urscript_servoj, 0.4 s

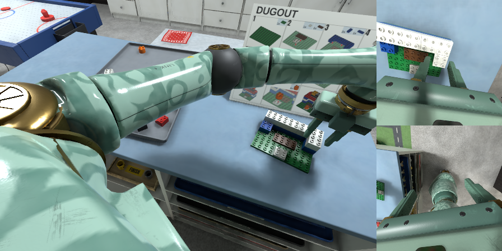R joints 158 75 -98 129 -112 148 -141, 339 -323 296, 0 0 -100, -63 -78 0, 110. L joints 96 6 -74 61 114 -120 110, 628 37 63, 0 0 -100, 29 -96 0, 40. Torso joints 179. Base. Head 50 51. Camera 191 58 444, 41 48 -78, 76 -65 0
servoj([2.7564, 1.3143, -1.7175, 2.2473, -1.9627, 2.5883, -2.4599]) # right
rq_move(0) # right
servoj([1.6693, 0.1114, -1.2986, 1.0720, 1.9924, -2.0858, 1.9163]) # left
rq_move(161) # left
set_torso([0.179])
set_base([0.000, 0.000, 0.0000])
set_head([0.8661, 0.8925])

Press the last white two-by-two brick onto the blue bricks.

servoj([2.7559, 1.3136, -1.7166, 2.2479, -1.9616, 2.5876, -2.4581]) # right
servoj([1.6715, 0.3015, -1.3170, 1.3160, 2.0672, -2.1123, 2.0374]) # left
rq_move(147) # left
